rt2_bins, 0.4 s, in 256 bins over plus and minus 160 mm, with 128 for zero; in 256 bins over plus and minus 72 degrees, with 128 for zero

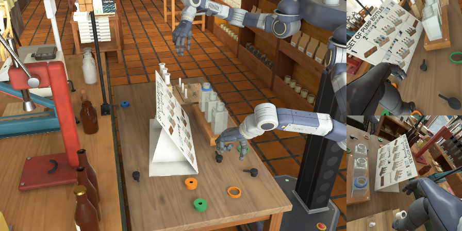R 543 -320 295, 0 0 -100, 64 76 0, 73, tips 15 3 124, 24 91 126, 6 90 126, -10 40 66, -21 39 60. L 514 287 118, -1 -1 -100, -61 79 -1, 61, tips 15 -8 124, 24 -85 126, 6 -84 125, -10 -40 66, -21 -39 60. Base. Camera 908 1175 861, -17 -84 -52, -98 21 -2

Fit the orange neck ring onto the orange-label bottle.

0 128 128 128 128 128 128 61 128 128 128 128 128 128 128 128 128 128 128 128 128 128 128 134 180 88 128 128 130 92 128 128 128 128 128 128 128 128 128 128 128 128 128 128 128 128 128 128
